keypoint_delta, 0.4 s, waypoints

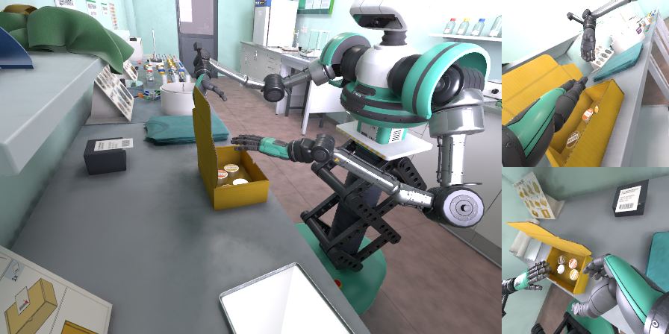R -108 265 892, 74 43 -51, -67 52 -54, 62, tips 15 8 124, 21 85 126, 4 85 125, -13 86 122, -27 88 109. L 47 382 685, -45 86 24, 75 51 -42, 30, tips 60 -102 75, 27 -143 97, 5 -150 105, -18 -143 100, -41 -117 91. Base. Camera 1244, 3 50 87, 100 -7 0

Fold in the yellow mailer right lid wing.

R500500500495504496506495505t550544486i503536489m499531498r499521497l497507498 L500500500504503498497498502t496499500i500500500m500497497r500498498l501495495 B500500500
